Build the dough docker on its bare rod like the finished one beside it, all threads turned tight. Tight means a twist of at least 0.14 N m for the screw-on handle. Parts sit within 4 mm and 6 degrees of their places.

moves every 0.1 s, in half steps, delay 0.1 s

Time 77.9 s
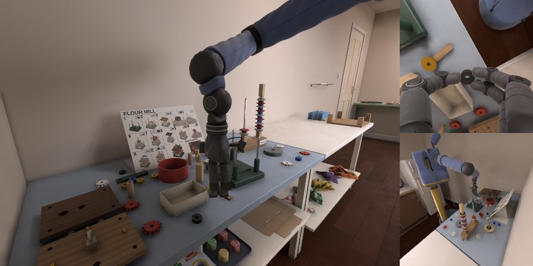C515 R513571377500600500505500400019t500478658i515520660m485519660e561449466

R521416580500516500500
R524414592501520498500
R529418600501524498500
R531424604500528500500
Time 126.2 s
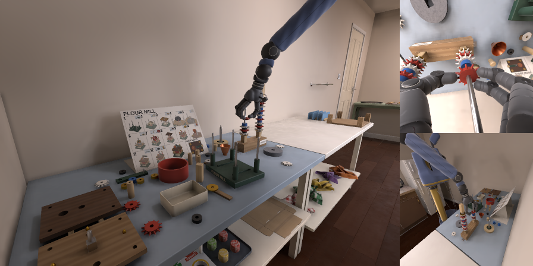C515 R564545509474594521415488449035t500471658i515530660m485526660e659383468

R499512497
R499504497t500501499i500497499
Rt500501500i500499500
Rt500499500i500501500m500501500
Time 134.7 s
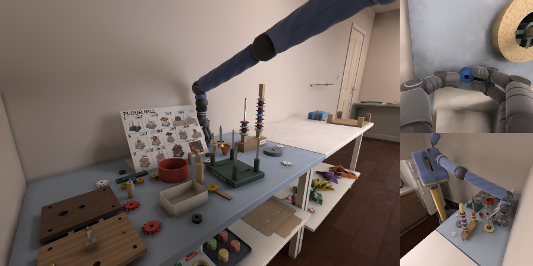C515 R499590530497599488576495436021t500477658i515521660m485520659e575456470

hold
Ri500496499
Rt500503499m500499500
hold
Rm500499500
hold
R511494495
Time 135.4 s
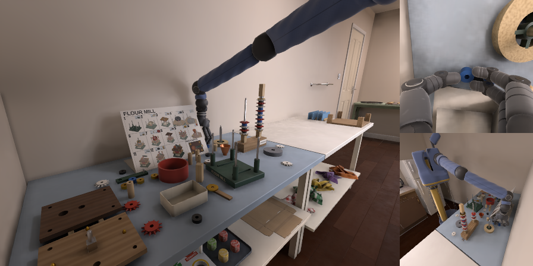C515 R499589530497599488576495436019t500477658i515520660m485517659e575456470

R512494493
hold
hold
hold
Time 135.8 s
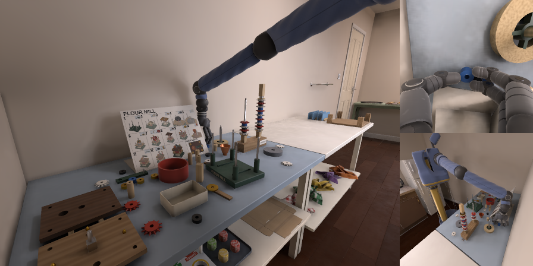C515 R500589530497599488576495436019t500478658i515520660m485517659e576455471

R505494496
R505492496
R506490495
R508484496
R507466497
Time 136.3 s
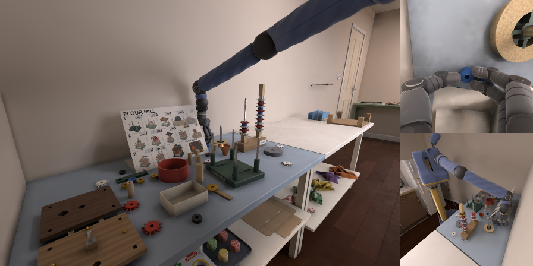C515 R500588530497599488576495436019t500478658i515520660m485517659e576455471

R507448497
R507432497
R511426495500504500500
R523420494501516498500
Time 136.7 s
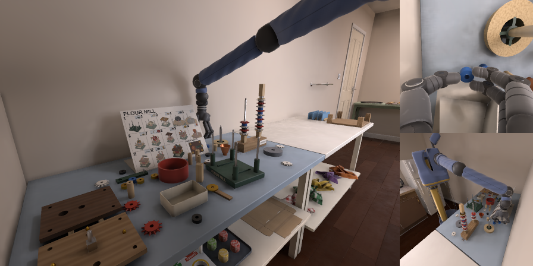C515 R500578530497599489576495436019t500478658i515520660m485517659e579446473

R537420492502528497500
R550416488505540496500e539396510
R557416484506548495500
R564412478506556495500
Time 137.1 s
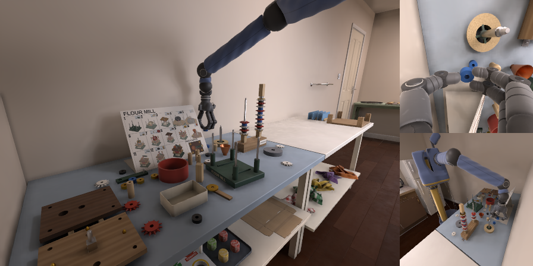C515 R507562528498600492560495420019t500478658i515520660m485517659e587424476

R570410480506564495500
R570414480506570495500
R571416481505574496500
R568418479504574498500
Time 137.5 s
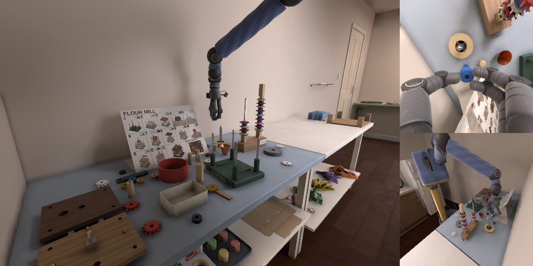C515 R522544524499600499516499401019t500478658i515520660m485517659e601399476

R566418478501574498500
R567418476499574497500e569462491
R571418474498574499500e574466490
R575416472498572499500e579466487
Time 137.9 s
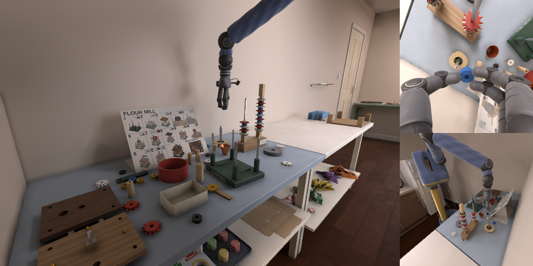C515 R536528520499600501462500408019t500478658i515520660m485517659e619385474

R581414470498570499500
R581418470498564499500
R577426473497554498500
R562440477497538498500
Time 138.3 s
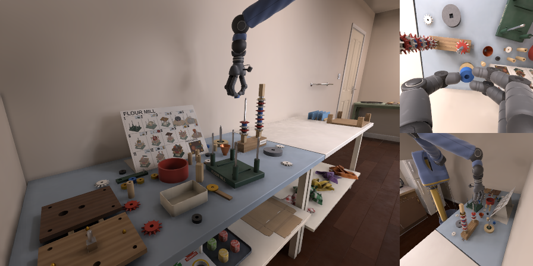C515 R553511514499600501422500437019t500478658i515520660m485517659e640375469

R540458484498522499500
R524474490498512499500
R515486493
R508490496
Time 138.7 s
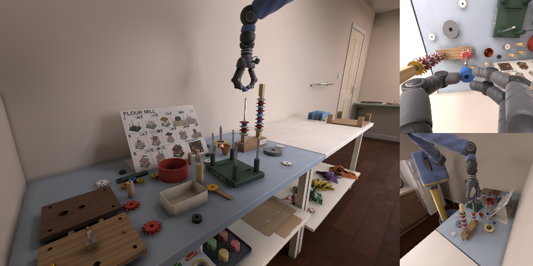C515 R562504511499600500413499450019t500478658i515520660m485517659e651370464

R502492497
hold
hold
hold
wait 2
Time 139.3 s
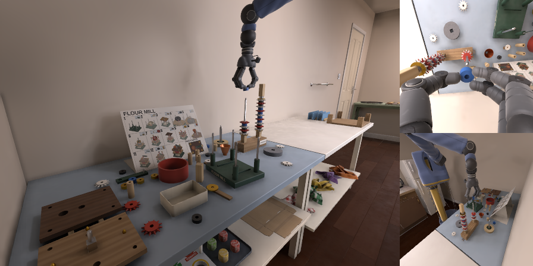C515 R562503511500600500413500450019t500478658i515520660m485517659e652369464

R497498498
hold
R497498498i500495498m500499500
hold
hold
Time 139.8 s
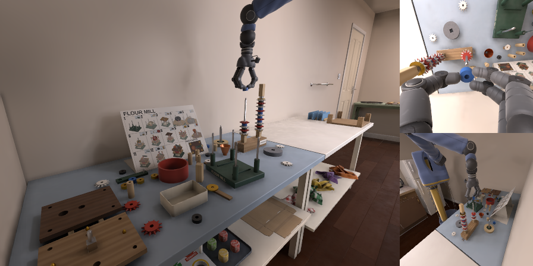C515 R562503511500600500413500450019t500477658i515520660m485517659e651370464

hold
R503508495504502505500
R504520491508502510500t500502499
R505528489508500513500t500502500
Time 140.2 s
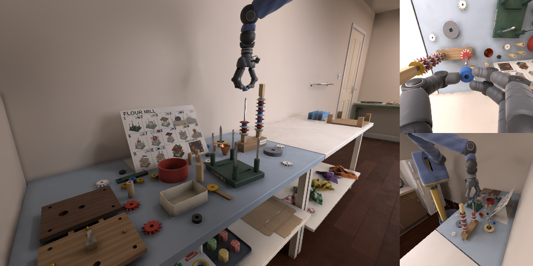C515 R562504511499600501413499450019t500477658i515520660m485517660e652370464

R505528489508500513500
R504526491508500510500i500496499
R503524492504500508500i500497499
R502524494502500504500t500502499
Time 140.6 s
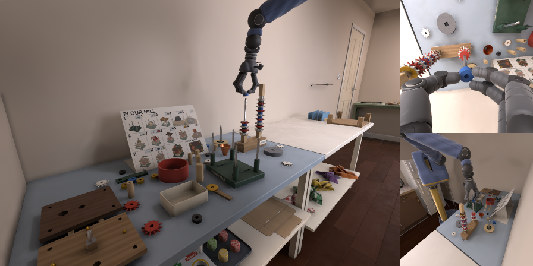C515 R562511510490599506413495450019t500477659i515519660m485517659e660373463

R499522497
R499522497
R499520497
R501514498
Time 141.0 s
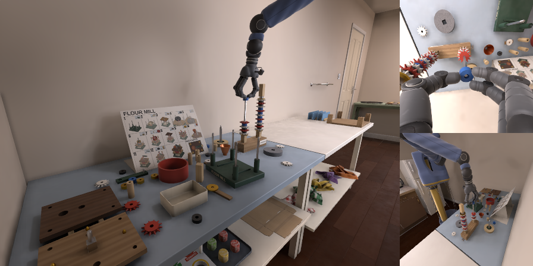C515 R563516509489599507413494450019t500477659i515520661m485517660e660376464

R501510498502500501500e496520509
R499510497505500506500
R501514496510500510500
R503516495513500513500
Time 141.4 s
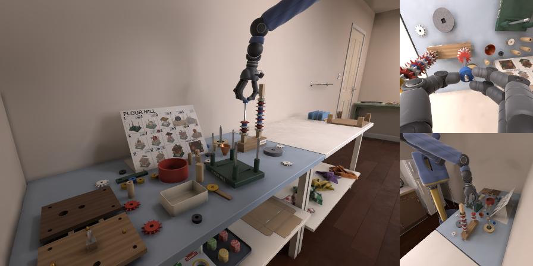C515 R563520509487599508414493450019t500477659i515520661m485517660e662378465

R501518496516500516500
R501522496514500515500
R501528496511500512500
R501546496507500507500
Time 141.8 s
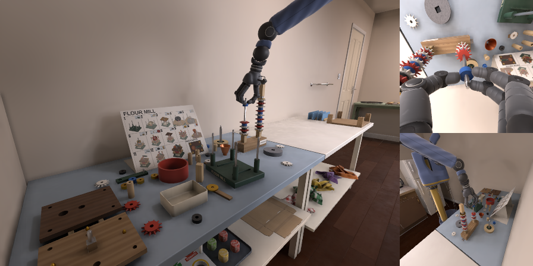C515 R563524509477596518414489449019t500477659i515520661m485517660e669381464

R499562497
R498568499
R498562499e477546523
R498548496e482540519
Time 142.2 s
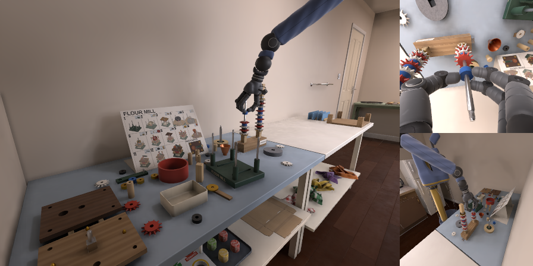C515 R563537509474594521415488449018t500477659i515520661m485517659e668387466

R501532496e484526513
R501516496
R499506497i500498499
Rt500501500i500499500
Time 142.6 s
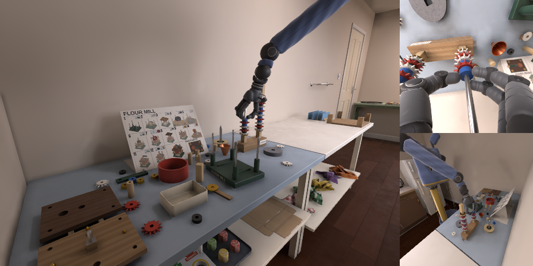C515 R563545509474594521415488449018t500477659i515520661m485517659e666392468

Rt500499500i500501500m500501500
Rt500497500i500502500m500503500
Rt500496500i500504500m500504500
Rt500495500i500505500m500505500
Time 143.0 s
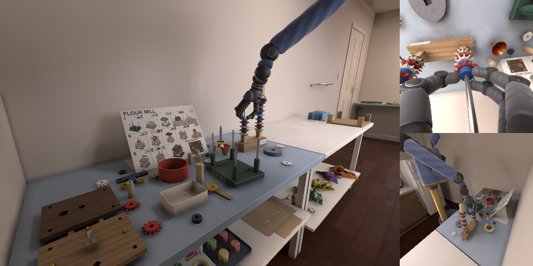C515 R563545509474594521415488449021t500475659i515521661m485518659e666392469

Rt500495500i500507500m500509501
Ri500506499
Ri500504499m500506500
Rm500503500
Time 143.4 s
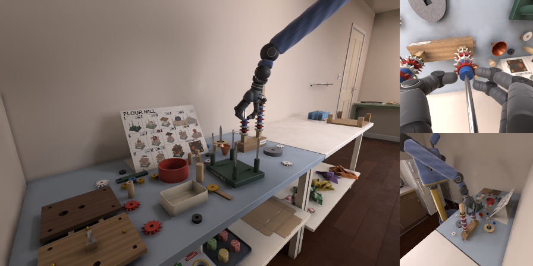C515 R563545509474594521415488449034t500470659i515528660m485526660e666392469

hold
hold
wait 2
R504486491
R510476482
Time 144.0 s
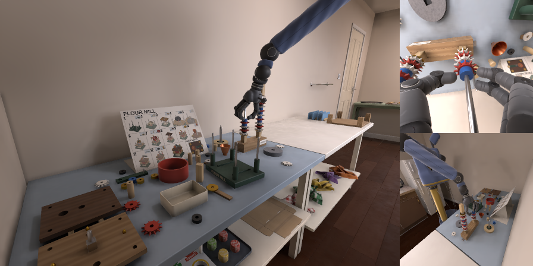C515 R563545509474594521415488449036t500470659i515529660m485528660e666392469

R519480465
R529490447t500497499i500503500m500504500
R538496437498500499500t500493502i500507502m500508502
R546500437497502498500e528494488
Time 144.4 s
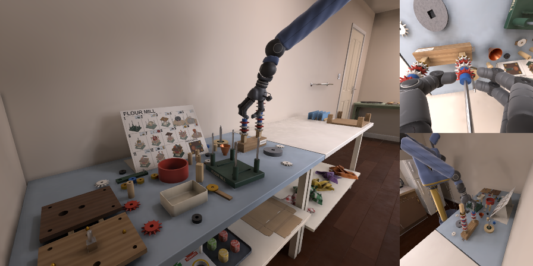C515 R568542501475594521415488449039t500468659i515530660m485530660e670389466

R563514451493504493500e521496490
R580528472486506488500i500502501e511498495
R593540498482510483500e496502502
R600550520479514481500
